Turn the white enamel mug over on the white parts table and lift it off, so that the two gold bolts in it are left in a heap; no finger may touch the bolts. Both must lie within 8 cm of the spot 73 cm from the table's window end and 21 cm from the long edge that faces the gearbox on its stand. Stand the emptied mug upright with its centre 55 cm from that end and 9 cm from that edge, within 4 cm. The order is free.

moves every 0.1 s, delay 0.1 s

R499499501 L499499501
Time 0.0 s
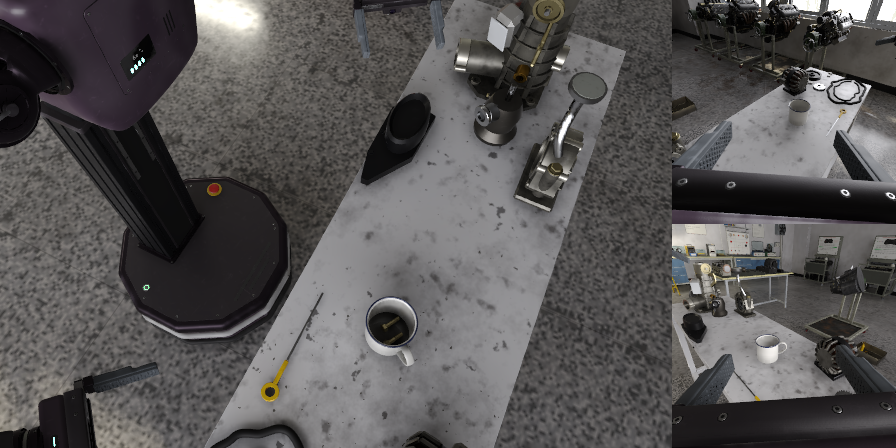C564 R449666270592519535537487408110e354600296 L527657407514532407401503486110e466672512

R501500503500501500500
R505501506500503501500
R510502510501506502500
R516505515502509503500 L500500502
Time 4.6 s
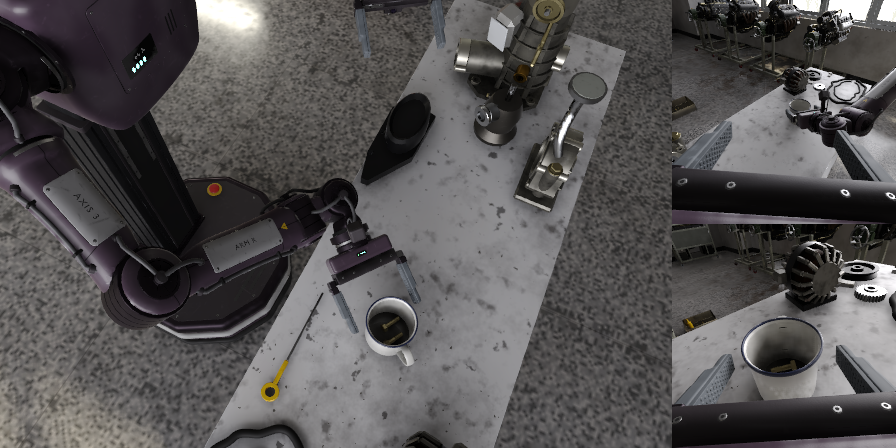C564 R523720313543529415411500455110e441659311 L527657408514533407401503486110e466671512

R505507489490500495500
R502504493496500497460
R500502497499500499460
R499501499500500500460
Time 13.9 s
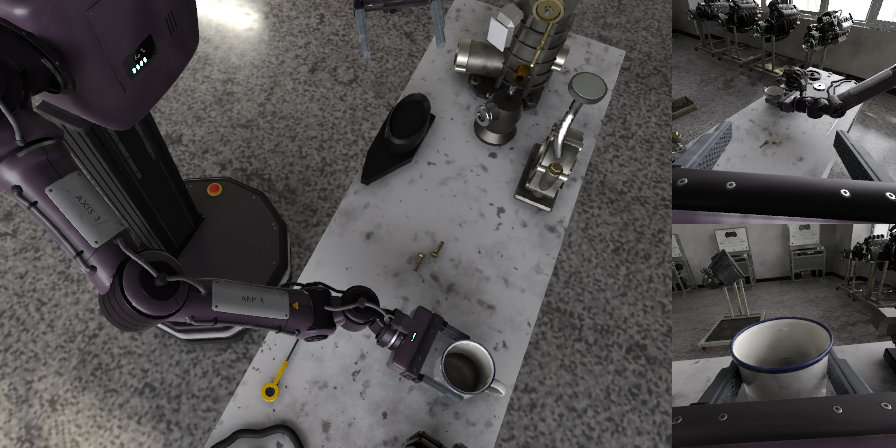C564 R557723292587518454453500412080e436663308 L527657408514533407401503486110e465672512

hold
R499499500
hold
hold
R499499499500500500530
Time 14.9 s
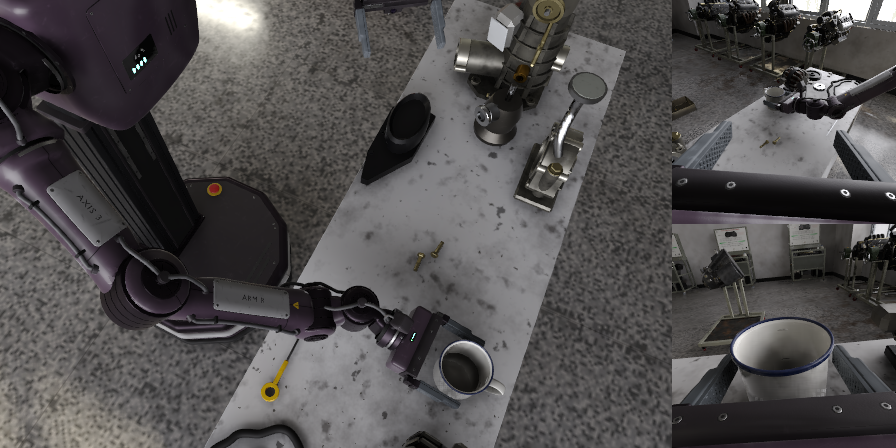C564 R557723292587518454453500412110e436663309 L527657408514532406401503486110e465672512

hold
hold
R496497501
R491495504
R485490507501500502500
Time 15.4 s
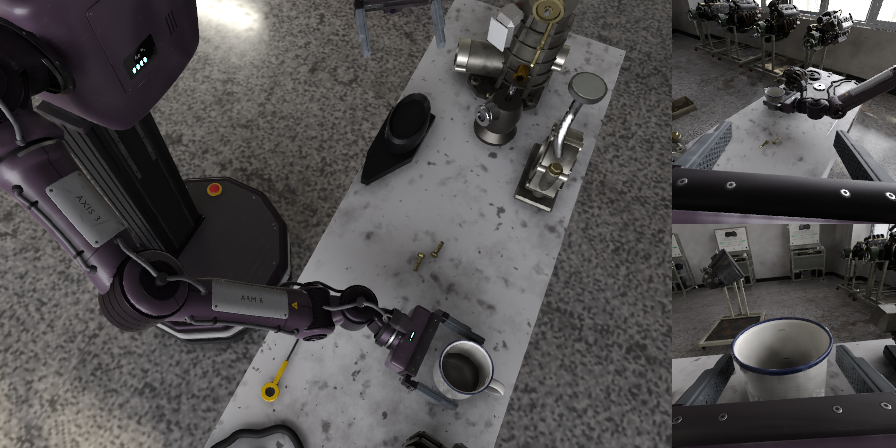C564 R555723293587518454453500411110e435663307 L527657408514532406401503486110e465672512

R478483510503500505500
R475477511506500510500
R475474512508500514500
R477470513509500517500
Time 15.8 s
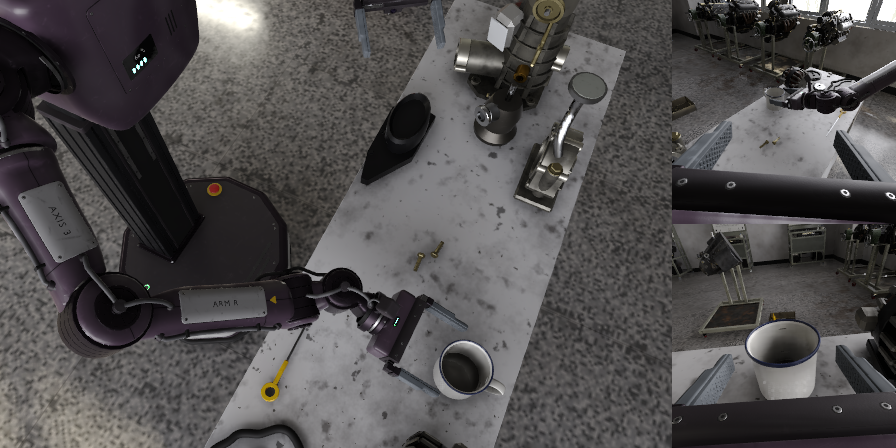C564 R545714298583533456453500412110e425654295 L527657408514532406401503486110e465672512

R480469512509500518500
R483469510509500517500e484507496
R484472507509500517500e494518505
R486478504509500516500e507514509
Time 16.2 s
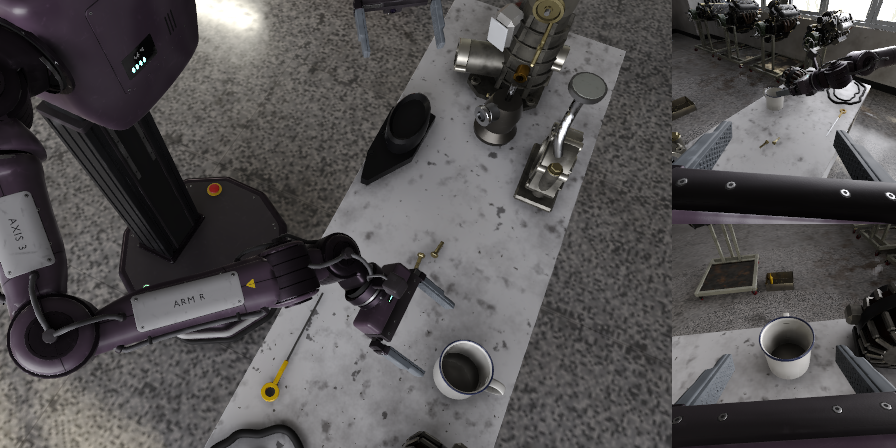C564 R538701303571559462454500411110e417655291 L527657408514532406401503486110e466672512

R490484503507500513500e515507510
R493491502505500509500
R496496501
hold
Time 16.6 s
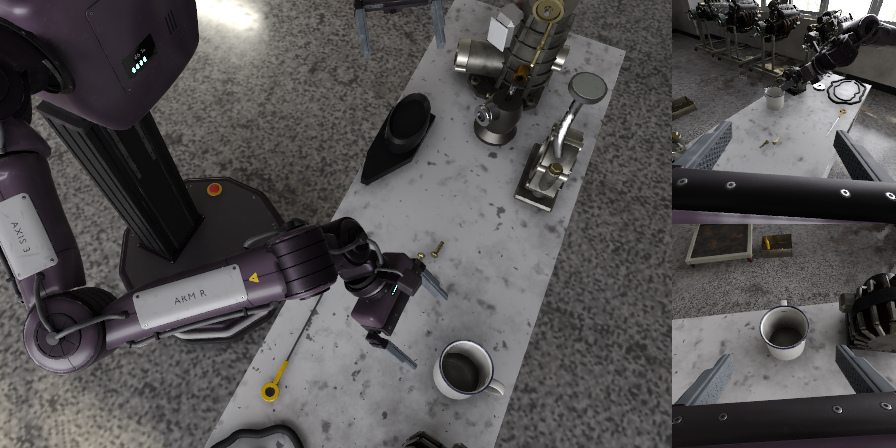C564 R535696304563570467454500411110e420656294 L527657408514533406401503486110e466672512

hold
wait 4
R499500501
hold
hold
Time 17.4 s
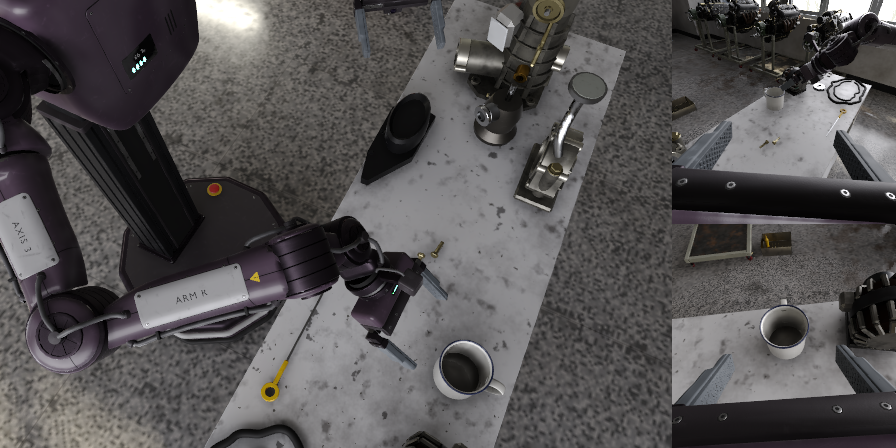C564 R535696304563571467454500411110e421656294 L527657408514533407401503486110e465672512

hold
hold
hold
hold
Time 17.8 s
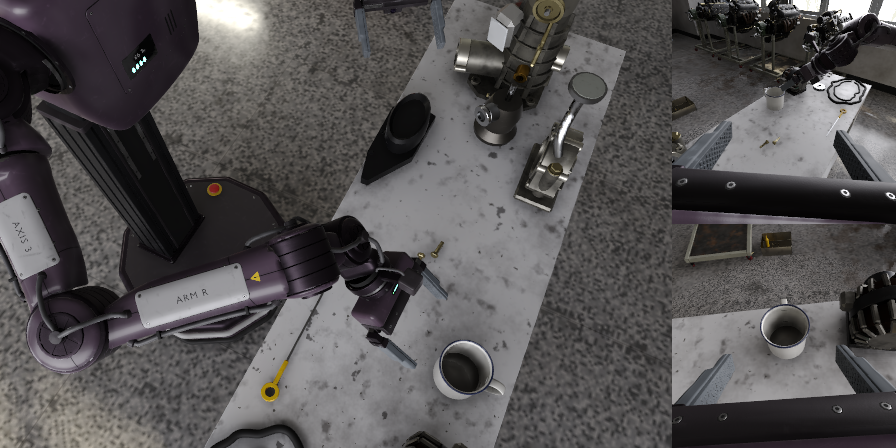C564 R535696304563571467454500411110e421656294 L527657408514533407401503486110e465672512

hold
hold
hold
hold
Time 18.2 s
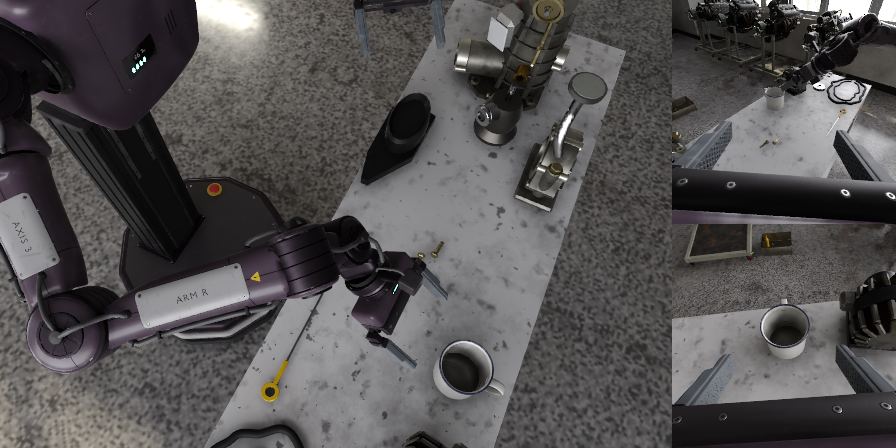C564 R535696304563571467454500411110e421656294 L527657408514533407401503486110e465672512

done
